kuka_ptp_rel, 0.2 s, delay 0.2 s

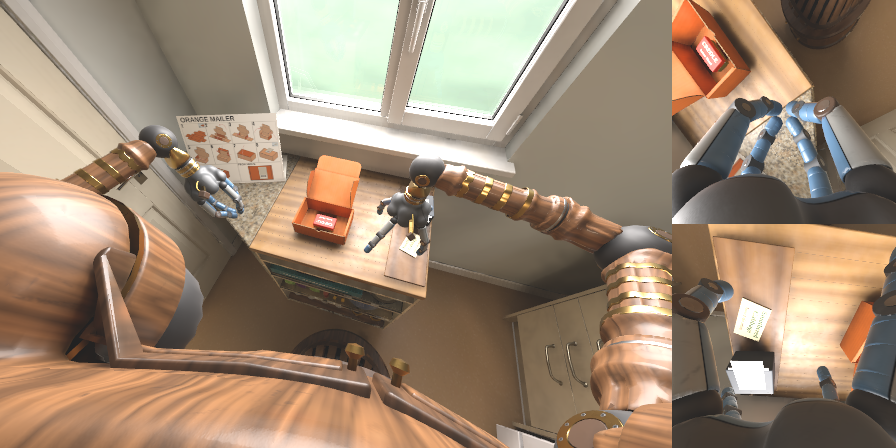R joints 38 73 -97 117 72 -91 28, 559 -68 142, 0 0 -100, 62 79 0, 179, tips 0 -98 179, 146 0 158, 0 101 179, -146 0 157. L joints 102 77 -97 115 99 -83 17, 446 499 180, 0 -42 -91, -100 -8 4, 15, tips 0 18 179, 17 0 179, 0 -17 179, -17 0 179. Torso joints 445. Base. Camera 103 25 816, 52 16 -84, 30 -96 0

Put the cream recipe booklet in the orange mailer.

R: PTP_REL {A1 2.91, A2 -0.57, A3 -1.48, A4 -2.08, A5 -1.04, A6 1.66, A7 -5.03}
R: GRIP(156.8)
R: SET_thumb({thumb_x 0.0, thumb_y 2.7, thumb_z 0.1})
R: SET_middle({middle_x 0.0, middle_y -6.2, middle_z -0.1})
L: PTP_REL {A1 0.00, A2 -0.04, A3 -0.03, A4 -0.13, A5 0.00, A6 -0.01, A7 -0.13}
L: GRIP(15.4)
